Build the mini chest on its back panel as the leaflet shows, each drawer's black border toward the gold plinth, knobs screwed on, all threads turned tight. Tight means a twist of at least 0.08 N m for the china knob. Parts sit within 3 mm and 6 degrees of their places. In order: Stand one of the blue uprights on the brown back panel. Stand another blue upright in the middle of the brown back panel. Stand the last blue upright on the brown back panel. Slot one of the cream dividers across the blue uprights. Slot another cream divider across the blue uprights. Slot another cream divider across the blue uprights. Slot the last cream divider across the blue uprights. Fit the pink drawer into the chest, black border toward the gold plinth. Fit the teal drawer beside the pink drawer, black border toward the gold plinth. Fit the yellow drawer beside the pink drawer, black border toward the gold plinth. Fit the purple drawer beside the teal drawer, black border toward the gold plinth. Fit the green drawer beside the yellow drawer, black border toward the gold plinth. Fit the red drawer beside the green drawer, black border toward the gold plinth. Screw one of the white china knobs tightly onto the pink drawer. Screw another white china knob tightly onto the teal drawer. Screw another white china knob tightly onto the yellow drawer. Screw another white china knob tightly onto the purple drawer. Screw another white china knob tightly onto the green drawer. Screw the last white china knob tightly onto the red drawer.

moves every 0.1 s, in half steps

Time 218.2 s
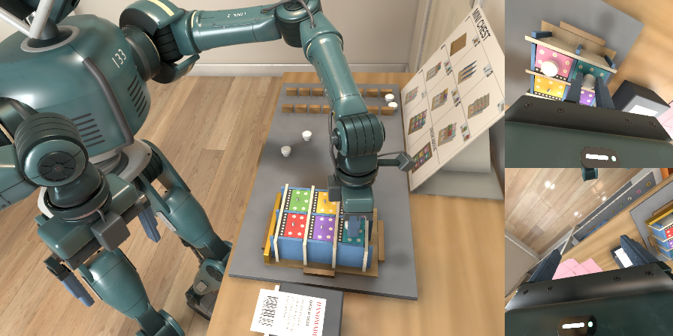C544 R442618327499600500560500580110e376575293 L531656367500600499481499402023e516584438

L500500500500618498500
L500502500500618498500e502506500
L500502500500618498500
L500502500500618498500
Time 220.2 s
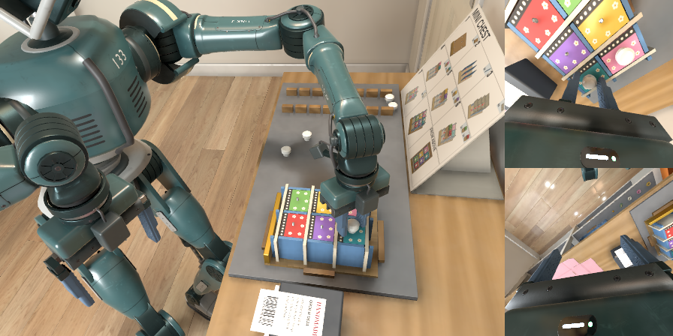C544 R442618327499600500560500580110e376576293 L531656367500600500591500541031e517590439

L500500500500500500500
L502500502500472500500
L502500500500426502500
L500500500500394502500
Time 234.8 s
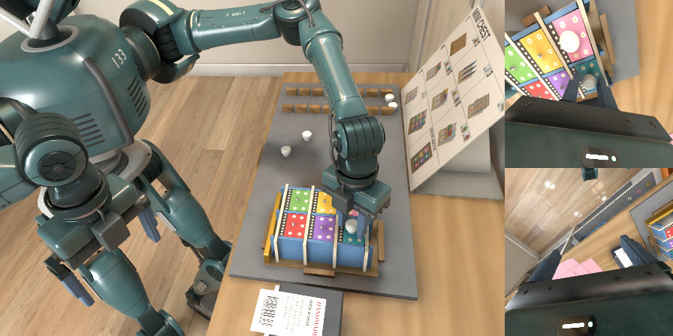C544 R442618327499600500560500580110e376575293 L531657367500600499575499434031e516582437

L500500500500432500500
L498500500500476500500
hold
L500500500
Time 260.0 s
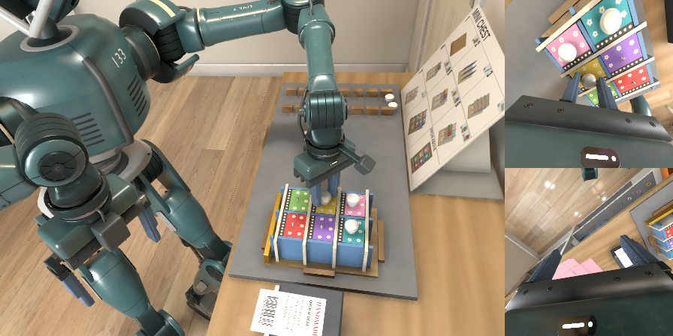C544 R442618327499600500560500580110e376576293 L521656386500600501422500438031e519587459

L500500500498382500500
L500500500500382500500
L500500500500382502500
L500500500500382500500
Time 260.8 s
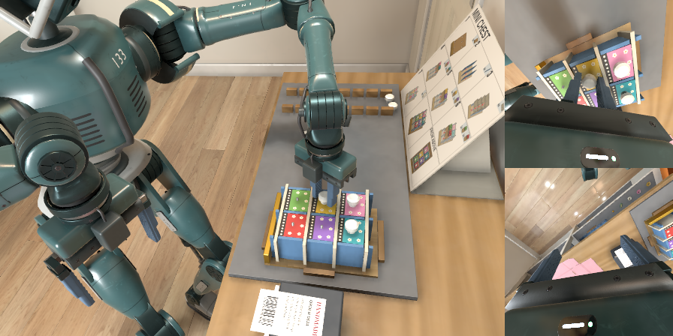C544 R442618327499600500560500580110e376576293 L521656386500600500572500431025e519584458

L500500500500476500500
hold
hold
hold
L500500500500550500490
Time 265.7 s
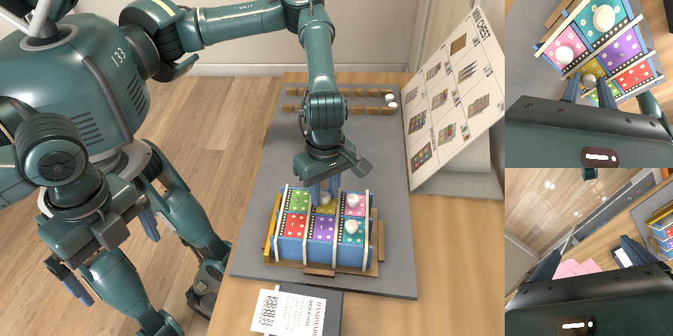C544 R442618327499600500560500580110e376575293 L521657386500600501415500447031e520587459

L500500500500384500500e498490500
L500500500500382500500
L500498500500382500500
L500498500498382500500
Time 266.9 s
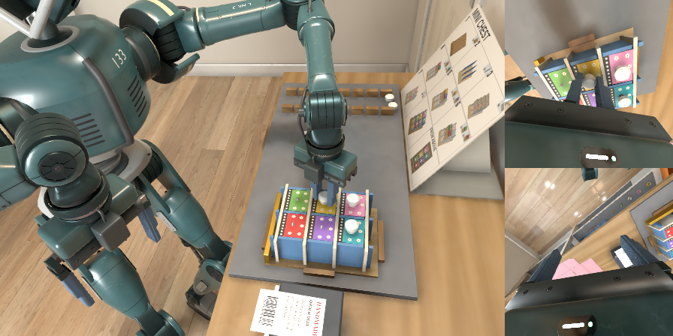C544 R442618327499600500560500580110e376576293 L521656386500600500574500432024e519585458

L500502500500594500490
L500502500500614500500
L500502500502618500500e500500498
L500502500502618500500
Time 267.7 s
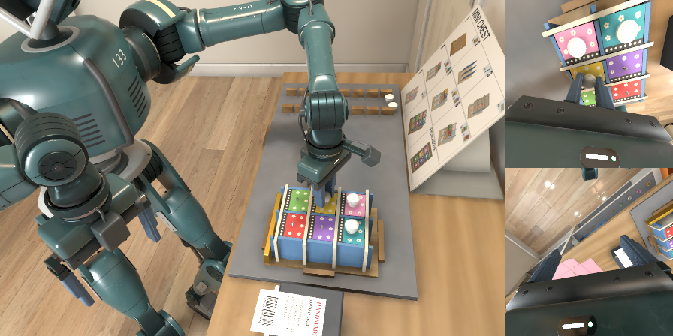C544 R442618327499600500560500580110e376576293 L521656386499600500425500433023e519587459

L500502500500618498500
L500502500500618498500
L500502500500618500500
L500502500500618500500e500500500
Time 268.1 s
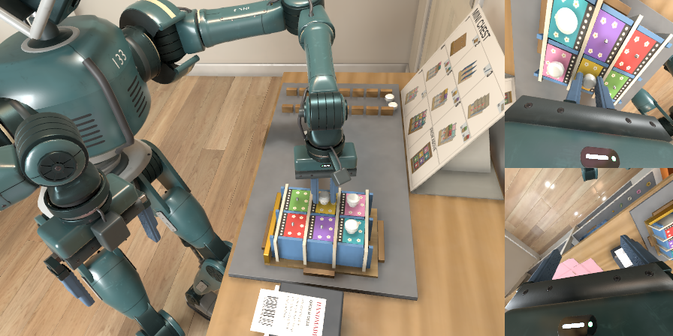C544 R442618327499600500560500580110e376576293 L521656386500600501401500516023e520588459

L500502500500618500500
L500502500500618498500
L500502500500618500500
L500502500500618500500e500500500
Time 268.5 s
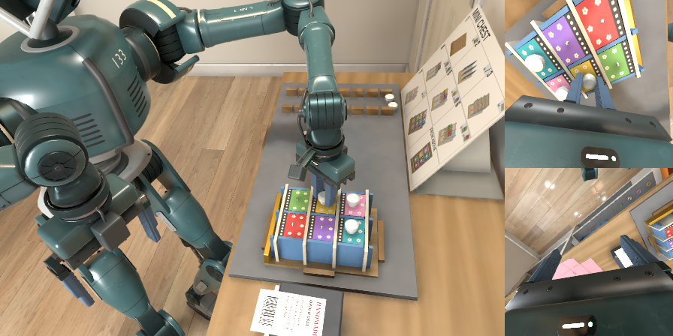C544 R442618327499600500560500580110e376576293 L521656386500600501450499587023e520588459

L500502500500618500500
L500502500500618500500
L500502500500618500500
L500502500500618500500
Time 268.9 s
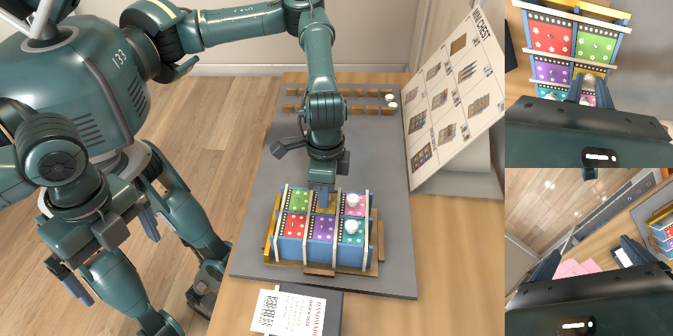C544 R442618327499600500560500580110e376576293 L521656386500600501526499597023e520589459

L500502500500618500500e500500500
L500502500500618500500
L500502500500610500510
L500502500500570500508
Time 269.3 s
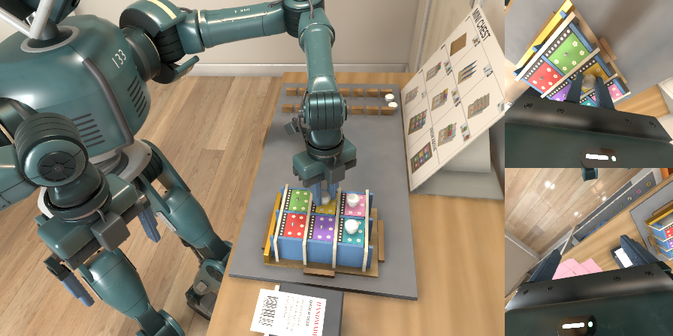C544 R442618327499600500560500580110e376576293 L521657386501600501595499533024e520589459

hold
hold
hold
hold
L500500500500450500500
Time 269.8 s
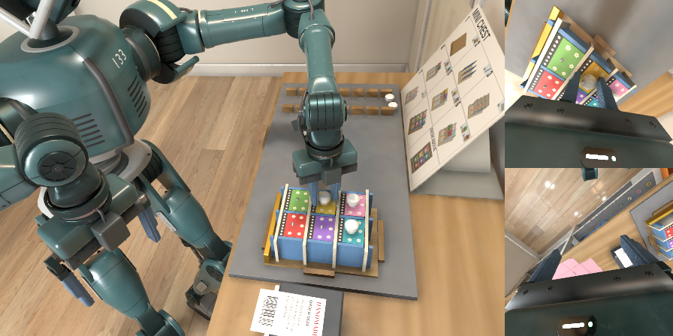C544 R442618327499600500560500580110e376576293 L521657386501600501597499522031e520590459

L500500500500402500500e500494498
L500500500498384500500
L500500500498382500500
L500500500500382500500e499496496
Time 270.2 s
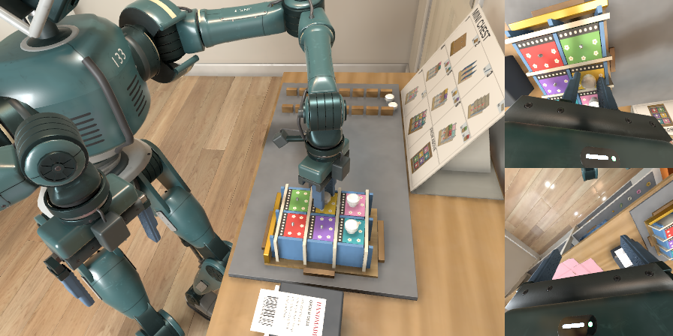C544 R442618327499600500560500580110e376576293 L521657386501600500551499586031e520589459

L500500500500382500500
L500500500498382500500
L500500500498382500500
L500500500500382500500e499494496
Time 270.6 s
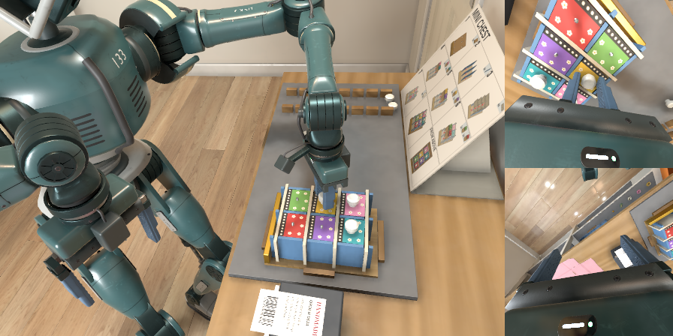C544 R442618327499600500560500580110e376576293 L521657386501600500466500594031e520589459

L500500500500382502500
L500500500498382500500
L500500500498382500500
L500500500500382500500e499494496
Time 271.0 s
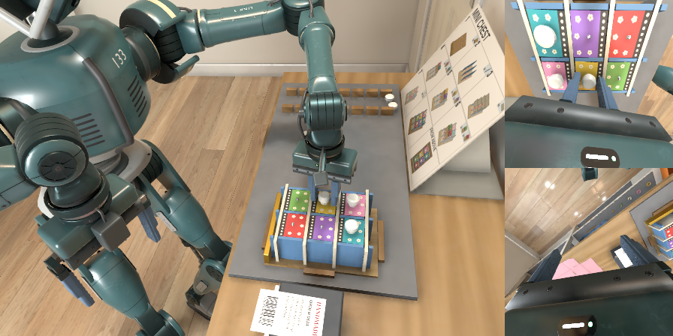C544 R442618327499600500560500580110e376576293 L521657386500600500405500533031e520588459

L500500500500382500500
L500500500500382500500
L500500500500382500500e500496498
L500500500500382500500
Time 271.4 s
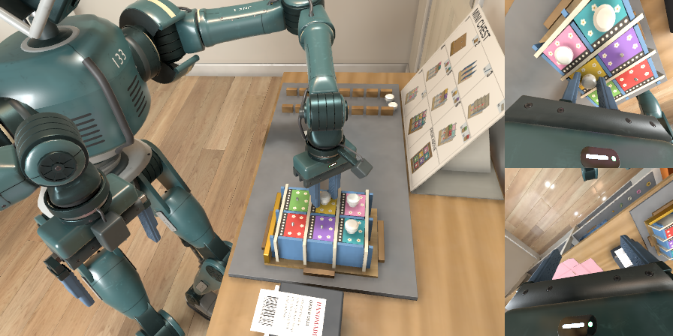C544 R442618327499600500560500580110e376576293 L521657386500600501410500457031e519587459

L500500500500382500500
L500500500498382500500e500494498
L500500500498382500500
L500500500500382500500
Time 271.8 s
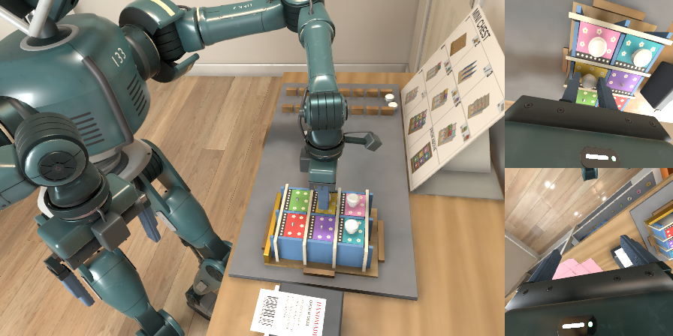C544 R442618327499600500560500580110e376575293 L521657386500600500488500401031e519586459

L500500500500382500500
L500500500500382500500e498488500
L500500500500390500485
L500500500500432500500
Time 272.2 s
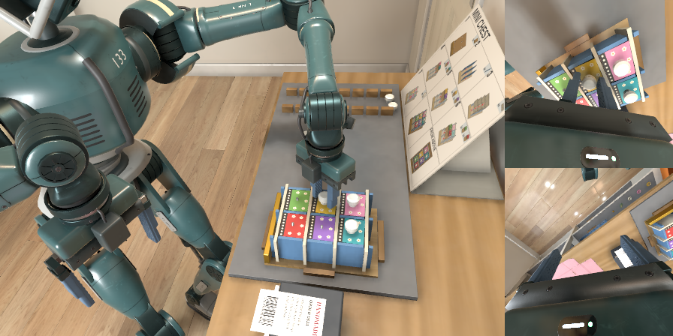C544 R442618327499600500560500580110e376576293 L521657386500600500568500427028e519585458

L500498500500476500500
L500500500
L500500500500508500500
L500500500500550500500
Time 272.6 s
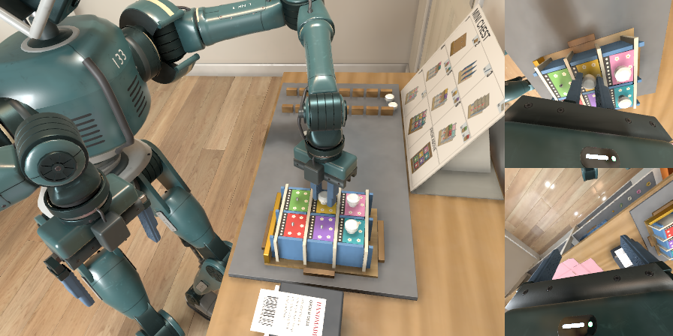C544 R442618327499600500560500580110e376576293 L521657386500600500574500433024e519585458

L500500500500594500490
L500500500500614500500
L500500500502618500500
L500500500502618500500e500500500
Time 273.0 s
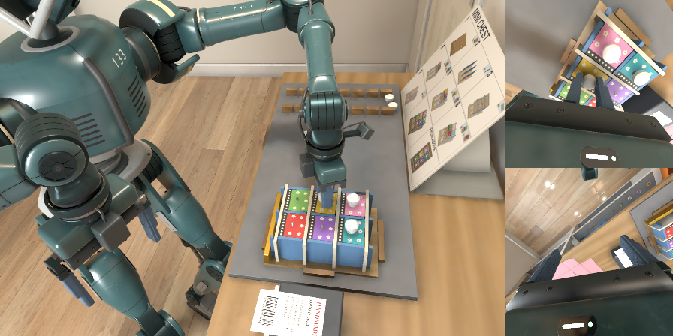C544 R442618327499600500560500580110e376576293 L521657386500600500505500400024e519586459

L500500500500618500500
L500500500500618500500
L500500500500618500500
L500500500500618500500e500500500
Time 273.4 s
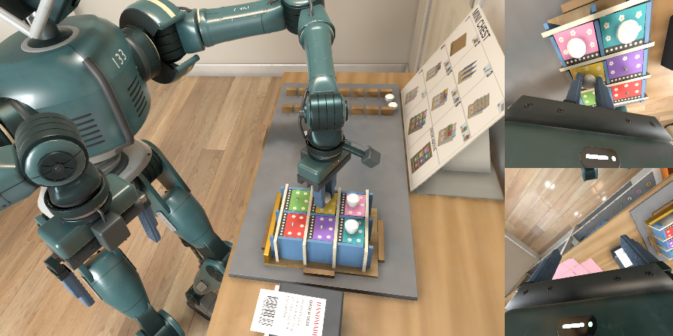C544 R442618327499600500560500580110e376576293 L521657386500600500433500426024e520587459

L500500500500618500500
L500500500500618498500
L500500500500618500500
L500500500502618500500e500500500
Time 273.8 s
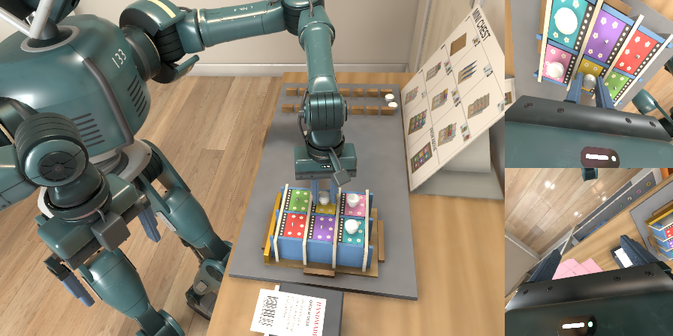C544 R442618327499600500560500580110e376576293 L521657386500600500400500505024e520588459

L500500500500618500500
L500500500500618500500
L500500500500618500500
L500500500500618500500e500498498
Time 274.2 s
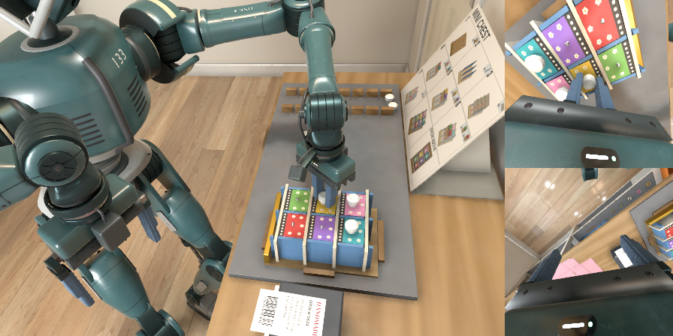C544 R442618327499600500560500580110e376576293 L521657386500600501450499587024e520589459

L500500500500618500500
L500500500500618500500
L500500500500618500500
L500500500500620500500
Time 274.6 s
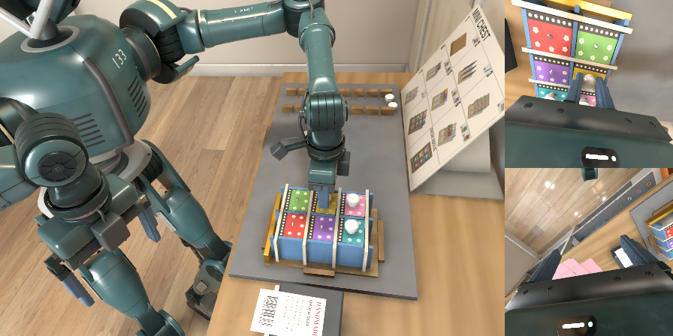C544 R442618327499600500560500580110e376576293 L521657386500600501525499597024e520589459

L500502500500618500500e500496498
L500502500500600500500
L500500500500580498500
L498500500500560500500
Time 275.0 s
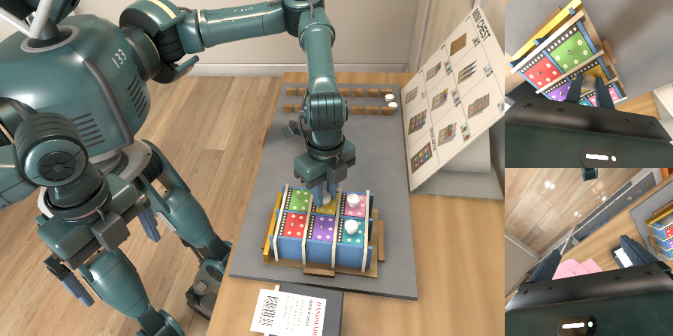C544 R442618327499600500560500580110e376576293 L521657386500600500589500546024e520589459

L498500500500542500500
L500500498500528500500
L500500498500518500500
L500500498500512500500
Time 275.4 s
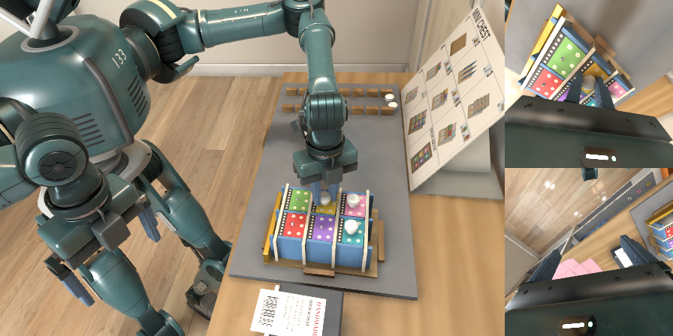C544 R442618327499600500560500580110e376576293 L521657386500600500597500526024e520589459

L498500498500508500500
hold
hold
L498500500500502500510
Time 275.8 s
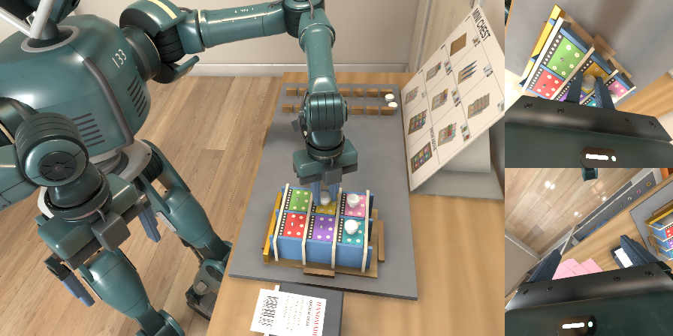C544 R442618327499600500560500580110e376576293 L521657386500600500597500523024e520589459

L498500500500502500508
hold
hold
L502494500
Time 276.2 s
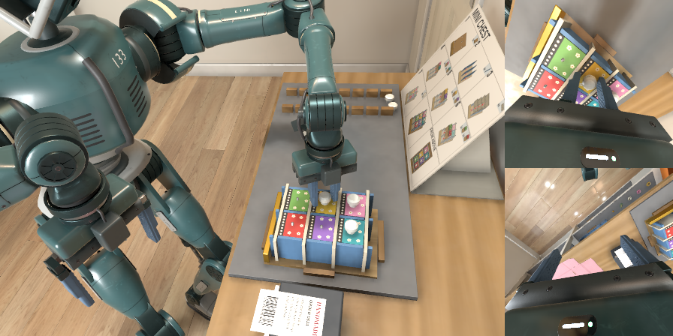C544 R442618327499600500560500580110e376576293 L521657386500600501597500522032e520589459

L502482500
L500466500500500500505
L498452502
L499456510500488500500
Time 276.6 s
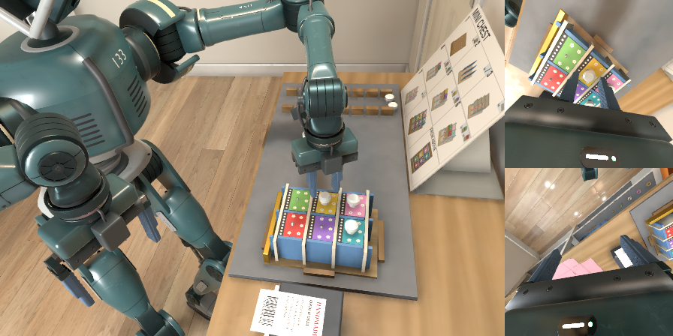C544 R442618327499600500560500580110e376576293 L521649386500600500597499523037e519587460

L499476526500470500500
L500494546500448500500
L499500569500424502500e493492569
L498500583500408502500
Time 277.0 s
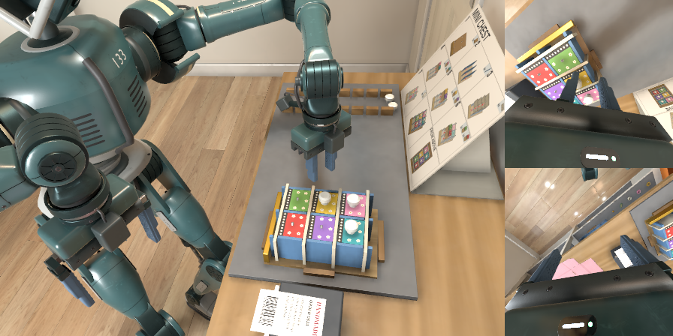C544 R442618327499600500560500580110e376576293 L521647398500600500577500564037e519585470

L499500587500402500500
L497502589500398500500
L497500591500398502500
L499500591500398502500
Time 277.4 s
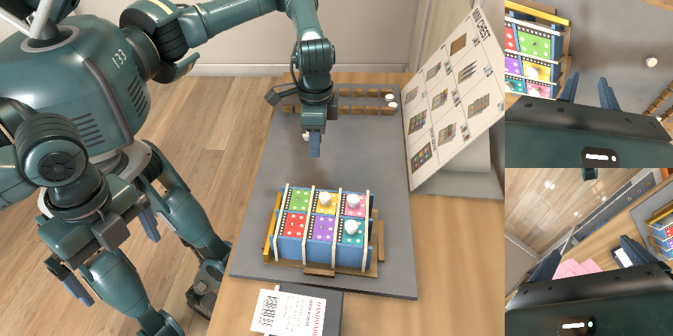C544 R442618327499600501560500580110e376576293 L520647418500600500511500599037e513587489

L499500589500398500500
L497500589500398500500
L497500589500398502500
L499502589500398502500
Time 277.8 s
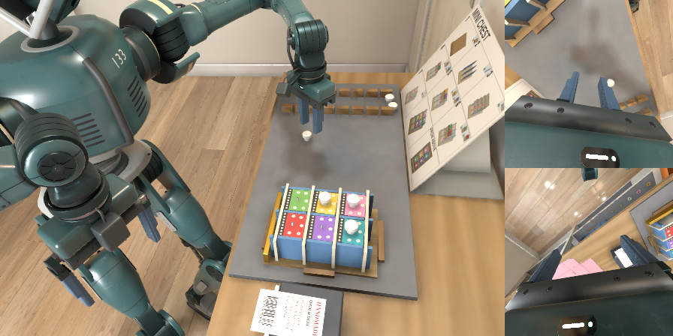C544 R442618327499600501560500580110e376576293 L519647437500600500438500579037e503591508

L499502591500398502500
L497500587500402500500
L498500579502410500500
L500504561502428502500e450518537
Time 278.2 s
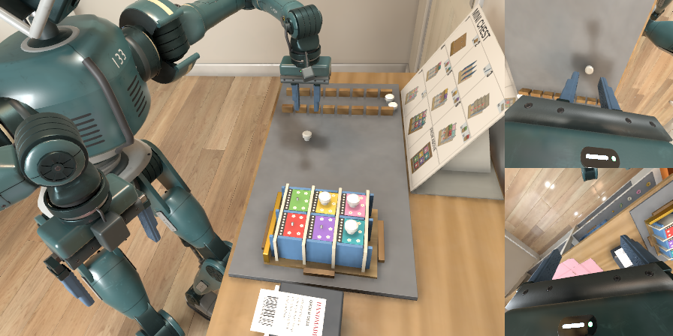C544 R442618327499600500560500580110e376576293 L519647455500600500402500519037e489595522

L499512538500454502500e466516520
L501532520500478500500
L501558508500492500500
L500574502
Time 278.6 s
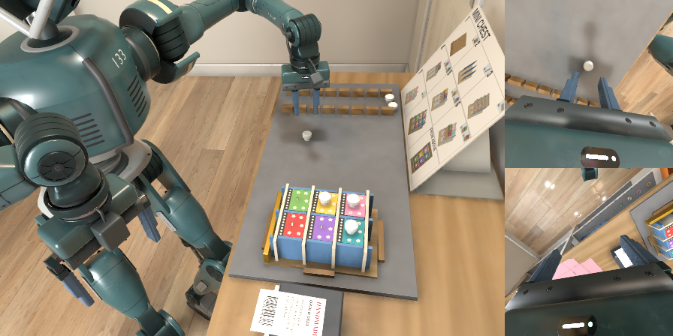C544 R442618327499600500560500580110e376576293 L519656459500600500400500503037e484597525

L500576498
L500562498
L500538500
L502518500
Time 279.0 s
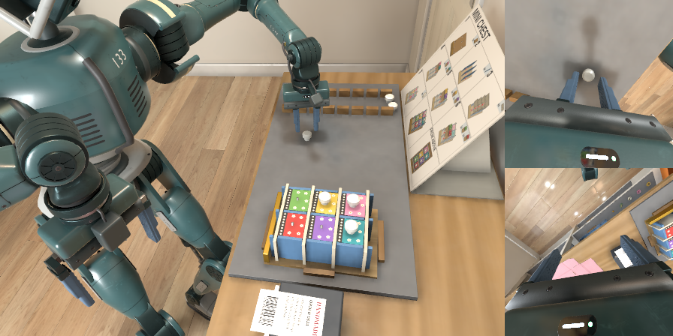C544 R442618327499600500560500580110e376576293 L519668459500600500400500504037e485597524

hold
hold
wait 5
L500504502
L501510504
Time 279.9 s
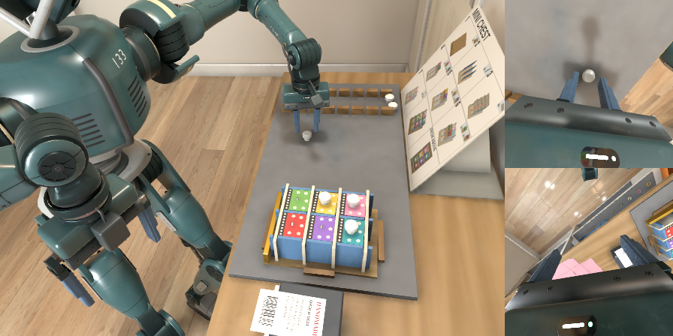C544 R442618327499600500560500580110e376576293 L519668459500600500400500504037e486597524

L498522502
L500528500
L500522500
L500514500
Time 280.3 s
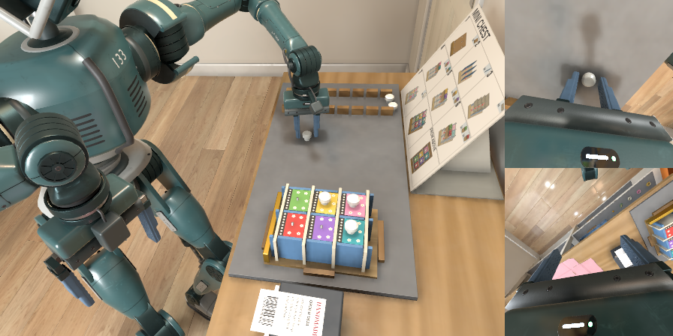C544 R442618327499600500560500580110e376576293 L519673460500600500400500504037e487597523

hold
hold
L500500500500500500480
hold
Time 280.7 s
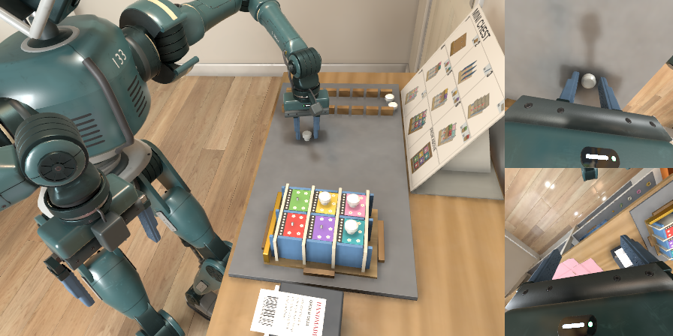C544 R442618327499600500560500580110e376576293 L519674460500600500400500504033e487596523

hold
hold
hold
hold
L500490500500500500490
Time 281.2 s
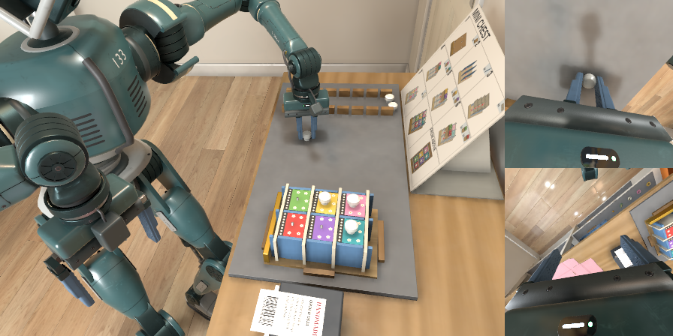C544 R442618327499600500560500580110e376576293 L519674460500600500400500504024e487596523

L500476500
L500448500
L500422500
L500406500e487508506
